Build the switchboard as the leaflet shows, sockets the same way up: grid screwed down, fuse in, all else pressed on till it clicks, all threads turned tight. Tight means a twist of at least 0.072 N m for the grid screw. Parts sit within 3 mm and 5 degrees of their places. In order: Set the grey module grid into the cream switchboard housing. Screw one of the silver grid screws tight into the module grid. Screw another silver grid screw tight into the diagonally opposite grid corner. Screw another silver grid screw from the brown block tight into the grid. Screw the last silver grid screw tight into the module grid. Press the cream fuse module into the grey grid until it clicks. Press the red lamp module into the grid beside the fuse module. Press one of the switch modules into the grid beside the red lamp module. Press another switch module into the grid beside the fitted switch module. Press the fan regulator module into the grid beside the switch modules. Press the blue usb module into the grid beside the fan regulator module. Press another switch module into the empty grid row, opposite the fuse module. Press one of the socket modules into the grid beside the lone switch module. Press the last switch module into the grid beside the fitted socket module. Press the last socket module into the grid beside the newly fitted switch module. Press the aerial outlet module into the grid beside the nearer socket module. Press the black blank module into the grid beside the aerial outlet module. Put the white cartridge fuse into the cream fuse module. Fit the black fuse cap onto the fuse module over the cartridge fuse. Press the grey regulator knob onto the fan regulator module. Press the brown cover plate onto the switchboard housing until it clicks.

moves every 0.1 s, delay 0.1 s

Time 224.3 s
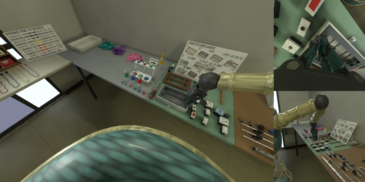C551 R589637338503599513406499533008e666525260

R506501495499550499500e494493509
R505501493499552500500e493493509
R504501492500552500500e494494508
R502501492499552500500e494495509
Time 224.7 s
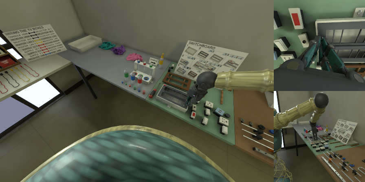C551 R591637336511599507454499589008e663522263

R500501491499552500500e494494508
R499500491499554500500e494494507
R498500492499546500500e496496505
R498500496499525500500
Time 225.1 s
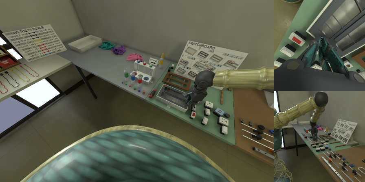C551 R592638333513599496530500595008e661520265

hold
R499500499500501500500
hold
hold
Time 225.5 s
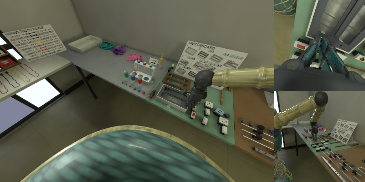C551 R591638332512599495543500590008e661520265

R499500500500499500510
R499500500500499500507
hold
R500500500
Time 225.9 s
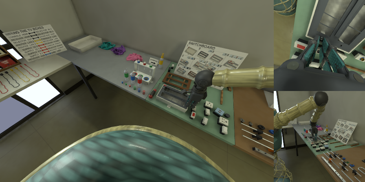C551 R591638332512599495543500590015e661520265

R500500501500492500500
R501499504499471500500e504504497
R502498507499454500500e505506495
R501499509500448500500e505506494
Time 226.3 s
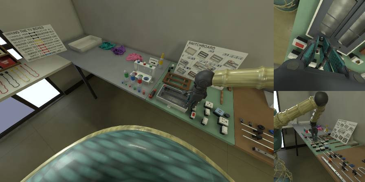C551 R592637333513599497516501599015e662521264

R499500509500447501500e505506494
R496500508500447500500e506507494
R495499507501448500500e506507493
R494500505501450500500e506507492
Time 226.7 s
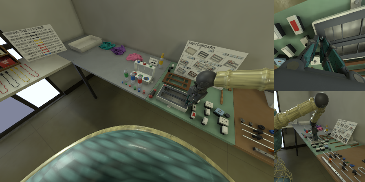C551 R591637337511599507441501581015e664524262

R493500505500451500500e506507494
R493500503500451500500e506507493
R492500502500451501500e506507493
R492500500500452501500e506508493
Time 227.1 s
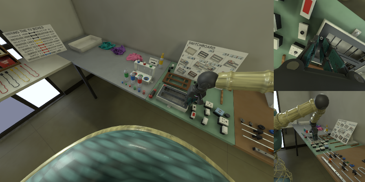C551 R588637339503599512402500520015e667527259

R492500500501453500500e505508495
R492499499501453500500e505508495
R493499497500453500500e505509496
R494500495500453500500e505508496
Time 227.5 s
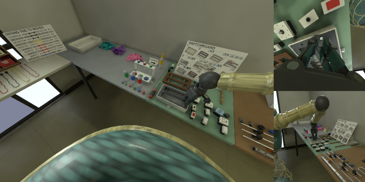C551 R585637338494599511413500451015e669530257

R494500494500453500500e504509498
R495500494500453500500e504509499
R496500493500453500500e503509501
R498500493500452501500e503506500
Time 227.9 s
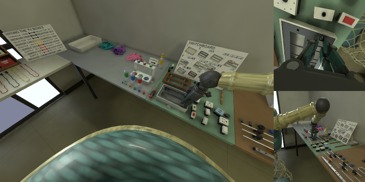C551 R583637336488599504465500406015e670534257

R499500493500452501500e502507502
R501500493500452500500e501508504
R502500492500451500500e501507504
R503500493500450500500e500503504
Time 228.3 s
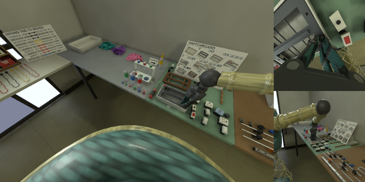C551 R583637333488599495535499406015e671537258

R504500494501450500500e499503505
R505500495500449500500e500503505
R507500495500448500500e499503505
R508500497500447500500e499503505
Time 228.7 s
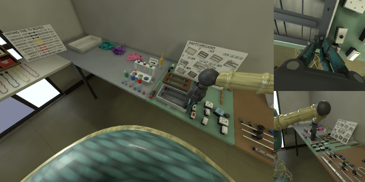C551 R585637330494599488590500456015e671538260

R508500499500446500500e499502505
R508500501500446500500e498500505
R507500502500447500500e499501504
R506500503500450500500e500502502
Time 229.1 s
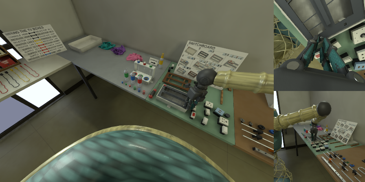C551 R589637330504599487594501534015e670539262

R504500503500469500500
R501500501500489500500
hold
hold
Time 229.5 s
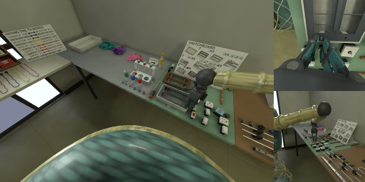C551 R590637331508599489574501567015e670539262

R500500500500500499485
hold
hold
hold
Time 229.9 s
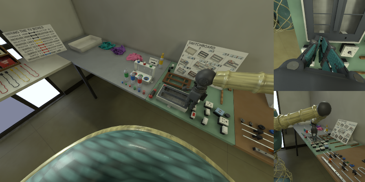C551 R590637331509599489574500567008e670539262

R498499499500504500500
R496500498500522500500
R493500496500542500500e501500498
R491500497500552500500e502502497
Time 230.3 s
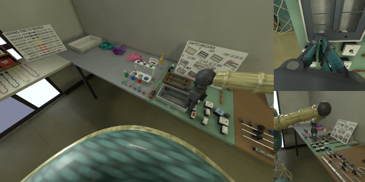C551 R589637330507599488587500549008e670538262

R491500498500553500500e502500496
R491500500500553500500e501499496
R491500502500554500500e501499495
R492500504500553500500e502498494
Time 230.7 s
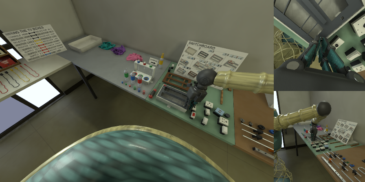C551 R586638330497599487596499472008e670538261

R493500505500552501500e502498493
R494500506500552501500e501498494
R495500507500551500500e501496494
R497500507500550500500e500496495
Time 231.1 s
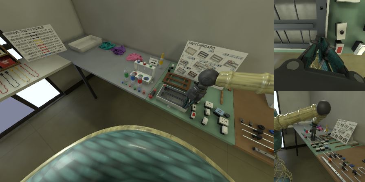C551 R583638332489599493548499413008e671536259

R499500508500549500500e500495495
R500500508500549500500e499495497
R502500508501549500500e498494497
R503500507500548500500e498490497
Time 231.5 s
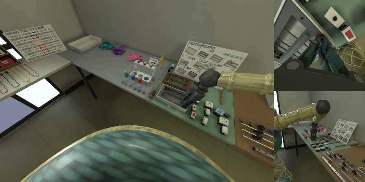C551 R583638335487599502477499403008e670534257

R504500506500547499500e497491500
R505500505500547499500e496492502
R506500504500547499500e496491502
R507500503499547500500e495491503
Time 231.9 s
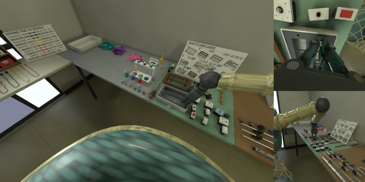C551 R584638338492599510419500441008e669530257

R507500502499547500500e495492505
R507500500499547499500e495492506
R508500499499547500500e495493505
R507500497499548500500e495493505
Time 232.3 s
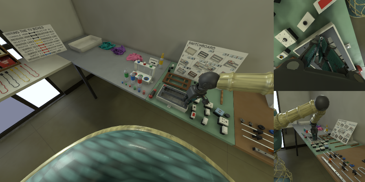C551 R588638339501599513400500506008e667527259

R507500496500549500500e495493506
R506501494500549500500e494494507
R505501493499550500500e495494507
R504501492499551500500e495495507
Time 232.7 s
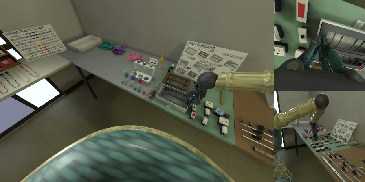C551 R591638338509599509429500571008e665524262

R503501491499552500500e494494507
R501501490499553500500e494494507
R499501490499554499500e495495507
R497501490499553499500e495495507
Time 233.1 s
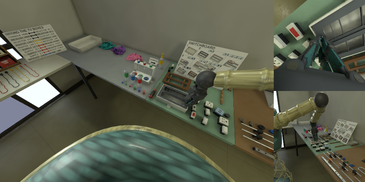C551 R592638334513599500500500600008e662522264

R497501493499539500500e496496505
R498501497499518500500e498498503
hold
hold
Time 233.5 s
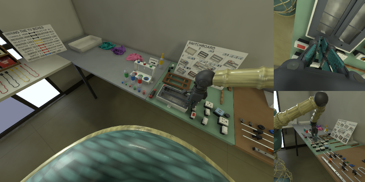C551 R592638332512599494545500589008e662520265

R499501499500500500510
R499501499500500500507
hold
R500500503500485500500
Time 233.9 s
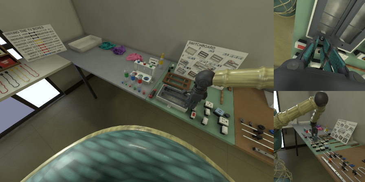C551 R592638332512599494545500589015e662520265

R501499506500462500500e503504498
R501499508500449500500e505507496
R500499509500446500500e505507495
R498499509500446500500e505506494
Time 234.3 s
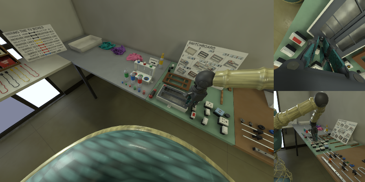C551 R592638334513599501491501600015e663522264

R496500508500447500500e505506494
R495500507500449500500e507506493
R494500505500450500500e507507493
R493500504501451500500e506507493
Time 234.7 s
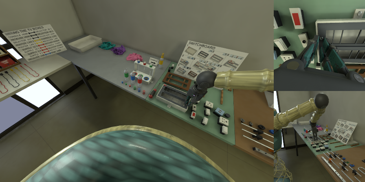C551 R590637338509599509424501564015e665525261

R493500503501452500500e505507493
R493500502500453501500e505507493
R492500501500453501500e505508494
R492500500500453500500e506508495
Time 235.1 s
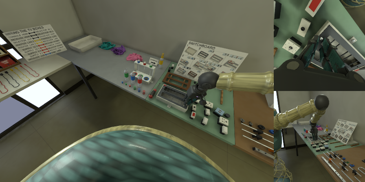C551 R587637339500599512400500498015e668528259

R492500498501453500500e505508496
R493500496500453500500e505508496
R494500495500453500500e504510498
R495500495500453501500e504509498
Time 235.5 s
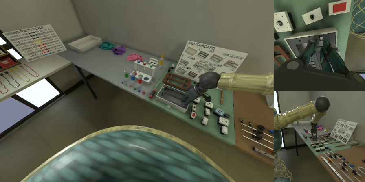C551 R584638338492599509425500434015e669532257

R495500494500453501500e503507499
R496500492500453500500e502507501
R498500492500453500500e502509502
R500499493500453500500e502507502
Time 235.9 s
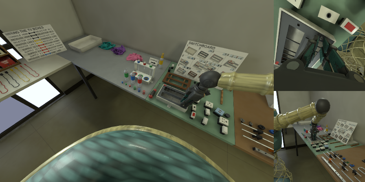C551 R582637335487599501485499401015e670535257

R501500493500452501500e502507502
R502500493500451501500e501505503
R504500493500450500500e500504504
R504500494501449500500e499504505
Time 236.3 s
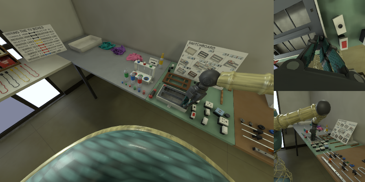C551 R583637332489599492554500416015e671537259

R505500495500448500500e500502505
R507500495500447500500e499501505
R508500497500447500500e499502505
R508500500500447500500e499503505
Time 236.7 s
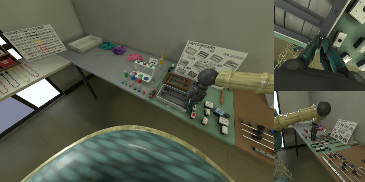C551 R586637329497599487598500479015e671538260

R508500502500446500500e499502505
R508501503500446500500e499501504
R506501503500453500500e500501502
R503501502500473500500
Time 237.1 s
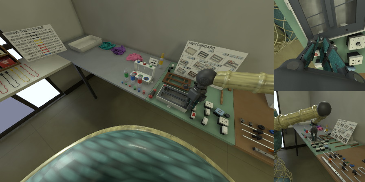C551 R590638330507599488584501555015e670540262

hold
R500500500
hold
R499500500500500500485
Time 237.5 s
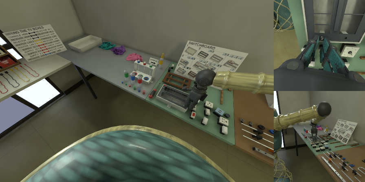C551 R590638330508599489575501567015e670539262

hold
hold
hold
R498500499500507500500
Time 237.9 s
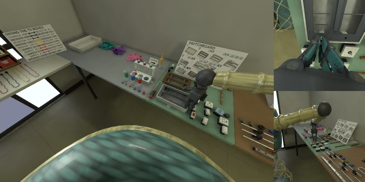C551 R590638331508599490575501567008e670539262

R495500498500527500500
R493500497500545500500e500499499
R491500498500553499500e501502499
R491500499500554500500e500499497
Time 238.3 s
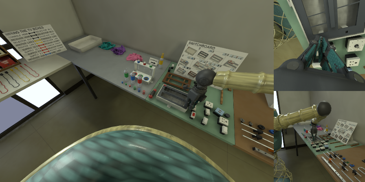C551 R589638330503599487596500526008e670539262

R491500501500554500500e501498495
R491500502500554500500e502500494
R492500504500553501500e502500494
R493500505500552501500e502498493
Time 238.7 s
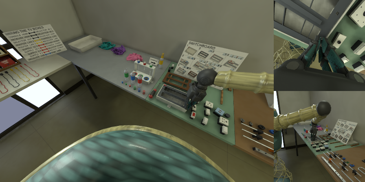C551 R585637330495599488586499449008e670538260

R494500506500552501500e501497494
R496500507500551501500e501497493
R497500508500550500500e502497494
R499500508501549500500
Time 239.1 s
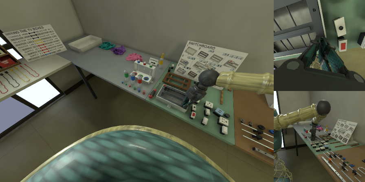C551 R583638333488599495528499404008e671536258

R500500508501549500500
R502500508501548500500e499493496
R503500507500547500500e498495499
R504500507500547500500e498493500
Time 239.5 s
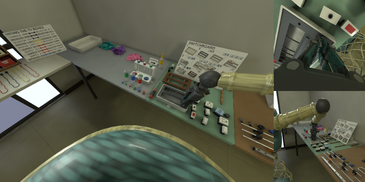C551 R583638336488599505457500410008e670533257

R505500506500547500500e496492502
R506500505500547499500e496492503
R507500504499547499500e496493504
R508500503500547500500
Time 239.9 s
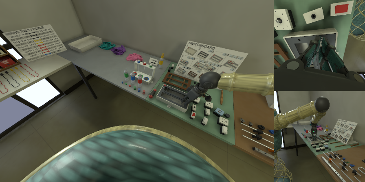C551 R585638338495599511409500459008e668530258

R508501501500548500500
R508501500500549500500e495492506
R508501498499549500500e496495506
R508501496500550500500e495495506
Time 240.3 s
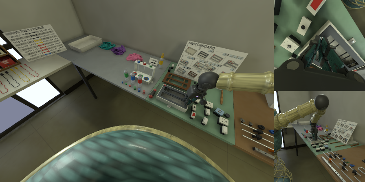C551 R589638339504599512404500528008e666526260

R507501495500550499500e495494506
R506501494500550499500e495495507
R505501493500551500500e495494506
R503501492500553500500e494494507
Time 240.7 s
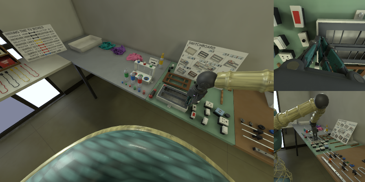C551 R591638337511599506449500586008e664524263

R502501491499554500500e494495507
R500501491499554499500e495495507
R498501492499551499500e495495507
R498501495500533499500e497497504
